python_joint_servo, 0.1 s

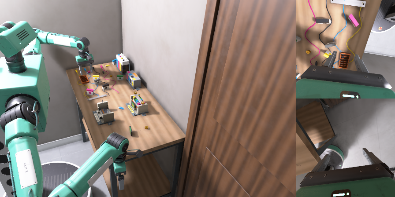R joints 26 72 -29 123 -104 98 -140, 440 -404 32, 0 0 -100, 0 -100 0, 110. L joints 75 98 -73 132 93 -90 -46, 357 457 119, 0 0 -100, -99 -16 0, 59. Torso joints 548. Base. Camera 353 -1122 961, 23 79 -57, 97 -26 3
right.servo_j([0.462, 1.253, -0.501, 2.141, -1.820, 1.707, -2.440])
right.gripper.move(0.110)
left.servo_j([1.313, 1.708, -1.268, 2.301, 1.626, -1.578, -0.811])
left.gripper.move(0.059)
torso.move(0.548)
base.move(0.000, 0.000, 0.000)

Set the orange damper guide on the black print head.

right.servo_j([0.463, 1.252, -0.502, 2.141, -1.820, 1.708, -2.441])
left.servo_j([1.279, 1.824, -1.289, 2.224, 1.621, -1.524, -0.999])
